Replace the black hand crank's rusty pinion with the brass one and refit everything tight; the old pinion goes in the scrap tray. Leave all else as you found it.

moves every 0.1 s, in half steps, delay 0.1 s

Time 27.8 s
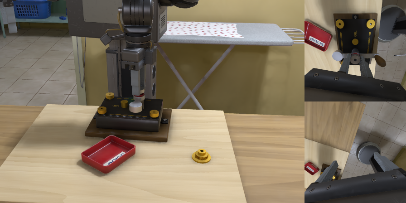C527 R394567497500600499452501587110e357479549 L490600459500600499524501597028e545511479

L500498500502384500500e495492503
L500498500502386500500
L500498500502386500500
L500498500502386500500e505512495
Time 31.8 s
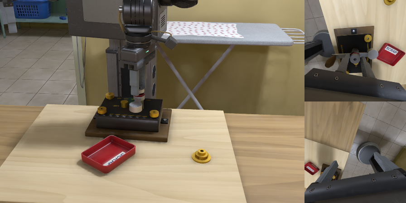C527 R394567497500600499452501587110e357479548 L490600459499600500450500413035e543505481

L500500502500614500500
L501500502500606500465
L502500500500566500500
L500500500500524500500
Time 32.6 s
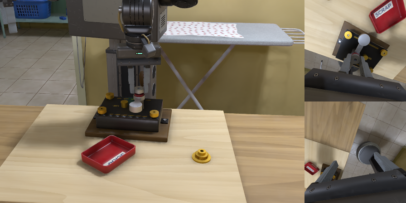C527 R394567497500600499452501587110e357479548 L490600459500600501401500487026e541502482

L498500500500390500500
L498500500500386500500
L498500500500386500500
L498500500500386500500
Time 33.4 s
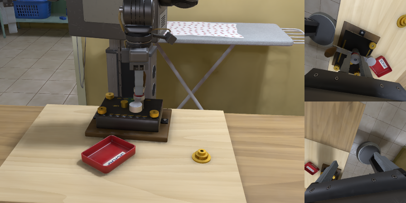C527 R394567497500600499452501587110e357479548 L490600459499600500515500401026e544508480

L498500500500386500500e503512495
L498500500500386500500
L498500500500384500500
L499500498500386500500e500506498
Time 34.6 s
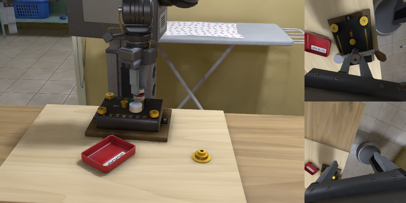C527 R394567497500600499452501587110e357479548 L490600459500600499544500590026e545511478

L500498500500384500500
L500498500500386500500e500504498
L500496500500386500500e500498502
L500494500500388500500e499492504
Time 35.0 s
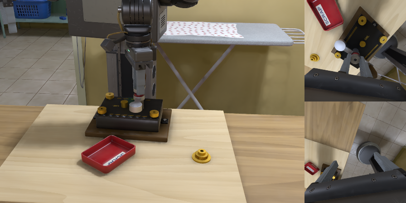C527 R394567497500600499452501587110e357479548 L490600459501600500470500596026e545511478

L500496500500386500500e502500500
L500498500500392500500
L500500500500432500500
hold
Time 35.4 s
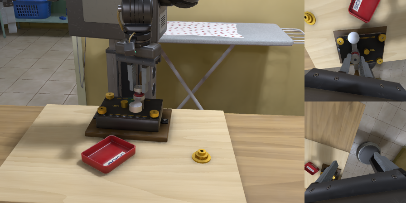C527 R394567497500600499452501587110e357479549 L490599459501600500406501533026e545512478

L500500500500496500500
hold
hold
L500488500
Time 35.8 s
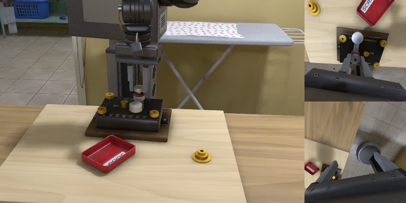C527 R394567497500600499452501587110e357479549 L490599459500600500403500523026e545512478

L500472500e502478511
L503458497e503468515
L507454489500502500500e500464518
L518472465500512500500e501476513
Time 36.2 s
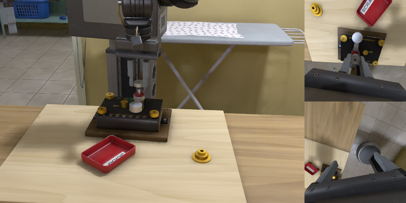C527 R394567497500600499452501587110e357479549 L490594458500600500403500523026e545508480

L531496439500522500500e500496502
L539522419500536500500e496514491
L544540410500550500500e489524485
L543552413500556500500
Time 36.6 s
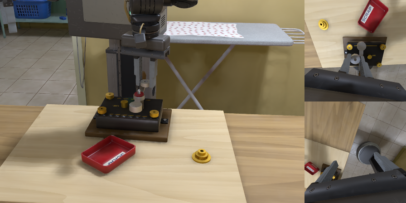C527 R394567497500600499452501587110e357479549 L496592447500600501408500538026e545507481

L539562421498558500500
L535576430498558500500e486564472
L528586441498556500500e492578471
L522592460498546500500e496578474
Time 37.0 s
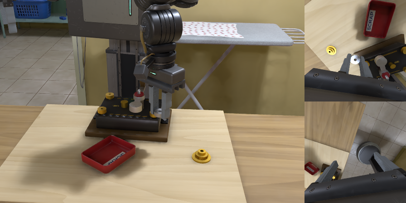C527 R394567497500600499452501587110e357479548 L505605430501600501431500573026e541516476

L512586476498532500500e498570481
L504564491498518500500e503554488
L500538498e503532495
L500518502e503520497
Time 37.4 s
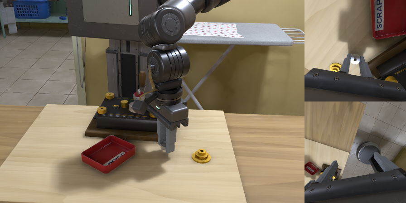C527 R394567497500600499452501587110e357479548 L508623424501600500452500588026e540531471

L500510502e502510499
hold
L500502500500500500512
hold
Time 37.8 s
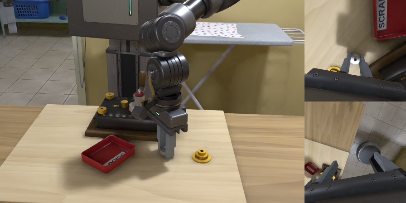C527 R394567497500600499452501587110e357479548 L508625424501600500452501588026e541533471

hold
hold
hold
hold
L500486500
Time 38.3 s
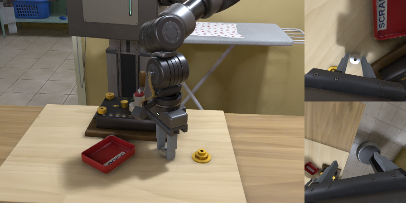C527 R394567497500600499452501587110e357479548 L508625424501600500452501588038e540533471

L500470500
L500446502
L499426504500502500500
L495424513500510500500
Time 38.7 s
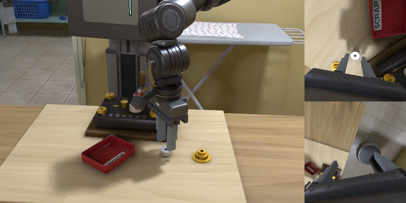C527 R394567497500600499452501587110e357479548 L508617424501600500452501588038e541530472

L488434526502522500500
L481442537502550500500e506446518
L477450544500576500500e508446520
L474456551500598500500e507448522
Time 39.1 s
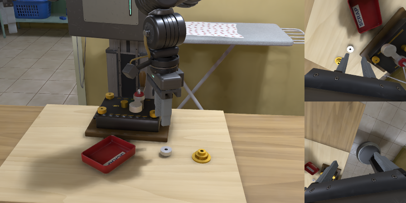C527 R394567497500600499452501587110e357479548 L505603430501600500478500597038e543519475

L473462555500608500500e505450522
L473466555500612500500e503454521
L472470557500612500500e501456523
L469476561502612500500e497460522
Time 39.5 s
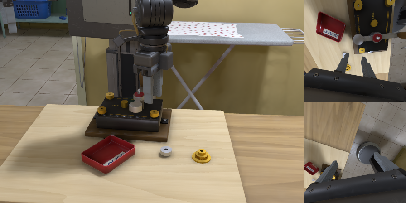C527 R394567497500600499452501587110e357479548 L500596440500600499545501589038e544508480

L469482563502612500500e496468518
L469490561500608500500e501488506
L470500557500598500500
L480512541502572500500
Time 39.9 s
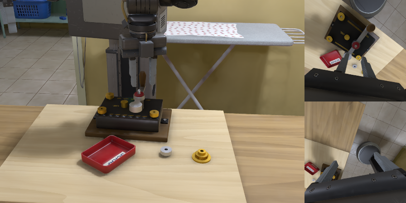C527 R394567497500600499452501587110e357479549 L492592454500600499598500518038e544502483

L491518522502544500500
L496514509500522500500
hold
hold
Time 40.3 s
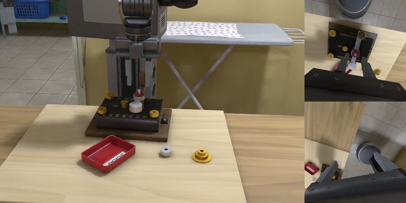C527 R394567497500600499452501587110e357479549 L490595459500600499599500488038e543502483

L500500500
L500502500
L500510500
L500520500
L500532500
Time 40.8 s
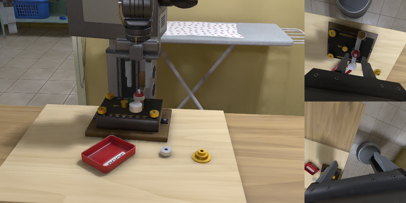C527 R394567497500600499452501587110e357479549 L490596459500600499599500489038e543503482

L502540500
L500536500
L500526500
L500512500
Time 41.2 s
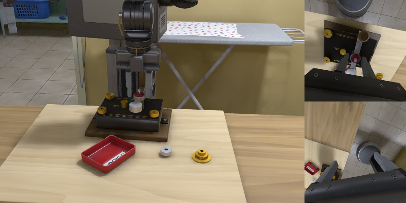C527 R394567497500600499452501587110e357479549 L490604459500600499599500489038e542507480

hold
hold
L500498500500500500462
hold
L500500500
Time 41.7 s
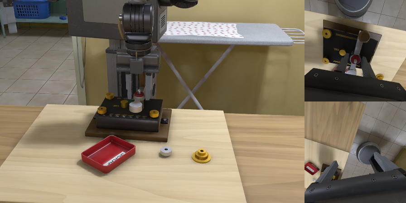C527 R394567497500600499452501587110e357479549 L490605459500600499599500489038e542509479

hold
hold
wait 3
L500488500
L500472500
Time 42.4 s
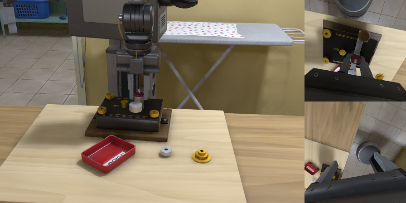C527 R394567497500600499452501587110e357479549 L490605459500600499599500489028e542509479

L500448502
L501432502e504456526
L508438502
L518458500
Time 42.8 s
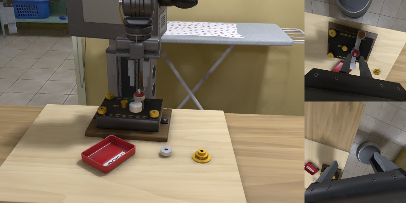C527 R394567497500600499452501587110e357479549 L490593459500600499599500489017e543502483

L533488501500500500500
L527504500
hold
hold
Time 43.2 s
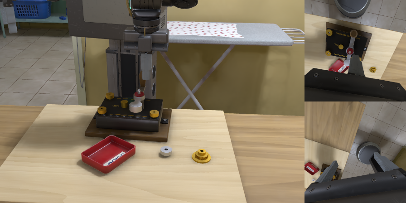C527 R394567497500600499452501587110e357480549 L495590459500600499599500489000e548500485

hold
L494502501500500500539
L490508500
L482514500502500500500
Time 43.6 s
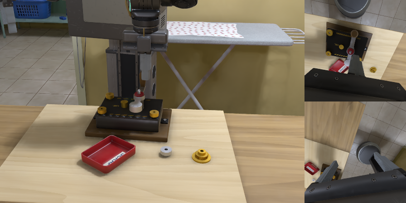C527 R394567497500600499452501587110e357479549 L494591459500600499599500489000e548500485

L475518500
L477518501
L487514501
L496508501
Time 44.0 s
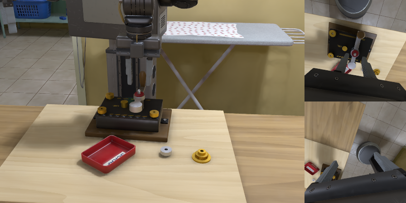C527 R394567497500600499452501587110e357479549 L490595459500600500599500489039e544502483

L500502500
hold
hold
L500508500
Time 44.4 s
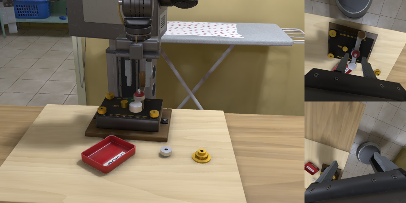C527 R394567497500600499452501587110e357479549 L490595459500600500599500489039e543503482

L500520500
L502534500
L504540501
L502534500500502500500
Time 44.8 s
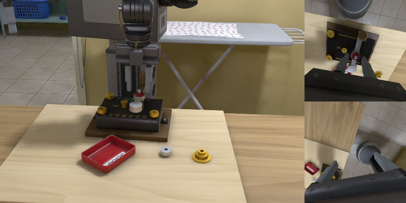C527 R394567497500600499452501587110e357479549 L490600459500600500599500489039e543505481

L500524500
L500512500500500500500
hold
hold
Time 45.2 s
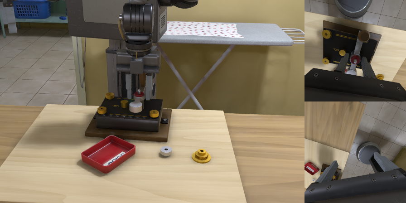C527 R394567497500600499452501587110e357479549 L490605459500600500599500488039e543509479

L500500500500500500461
hold
hold
hold
hold
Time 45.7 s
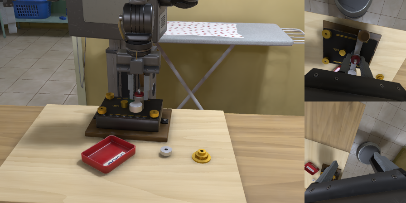C527 R394567497500600499452501587110e357479549 L490605459500600500599500488028e543509479

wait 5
L501498502
hold
hold
L500488502
L500472502
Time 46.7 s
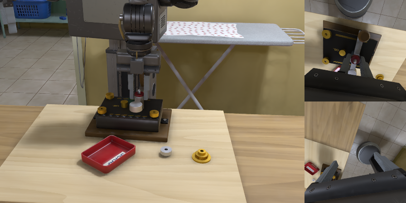C527 R394567497500600499452501587110e357479549 L490605459500600500599500488028e543509479

L500448502
L502430500e504454526
L508434500
L518454502
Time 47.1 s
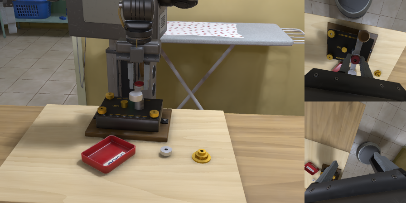C527 R394567497500600499452501587110e357479549 L490597459500600500599500488028e544503482

L541492501
L563524502498500500500
L580548502496500501500
L585558504494500501500e582552501
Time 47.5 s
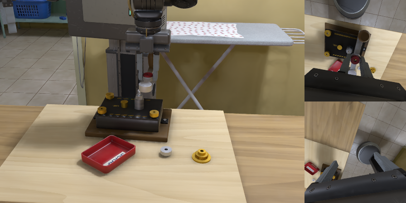C527 R394567497501600499452501587110e357479549 L498592459500600499599500488028e551501485

L583566505494500501500
L575568505494500501500
L561566504
L541562501496500499500e540560497
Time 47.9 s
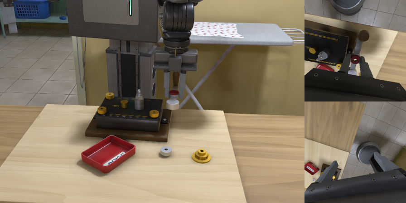C527 R394567497500600499451501587110e357479549 L516606460499600495599500488028e568513486

L522564501e521560489
L506562501
L500546500
L498530501
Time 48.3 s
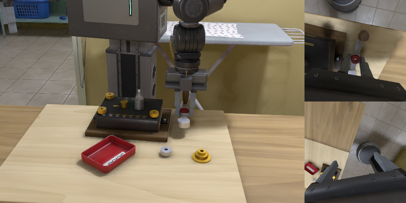C527 R394567497500600499452501587110e357479549 L522619461499600493599500488028e573524484

L500516502
L500508502
hold
L500500500500500500511
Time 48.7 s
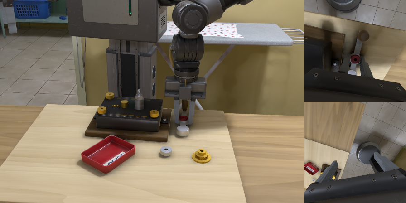C527 R394567497500600499452501587110e357479549 L522625461499600493599500488028e573528483

hold
hold
hold
hold
hold
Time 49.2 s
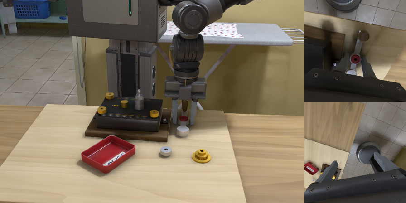C527 R394567497500600499452501587110e357479548 L522625460499600493599500488039e573528483

L500488500
L500472500
L500450502
L498436501
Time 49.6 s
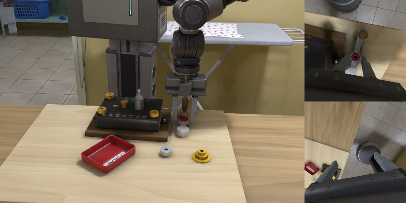C527 R394567497500600499452501587110e357479548 L522621460499600493599500488039e573526484

L493440496500506500500
L490454491500516500494
L482466488502540500500e485472503
L477474484502566499500
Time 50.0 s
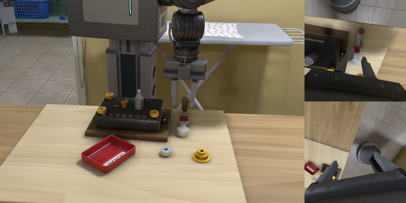C527 R394567497500600499452501587110e357479548 L520609459498600493598500479033e574519486

L475478484502588499500
L471480485502602499500
L471484483502608499500e465480492
L471488483500610498500e459474492
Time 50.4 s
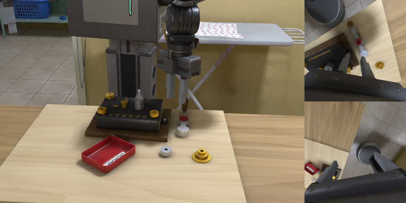C527 R394567497500600499452501587110e357479548 L514605456496600497563500423033e569515485

L472490481500608498500e457480490
L470490481501608496500e459494484
L470494481499608496500e459504482
L470498479499608498500e458496486
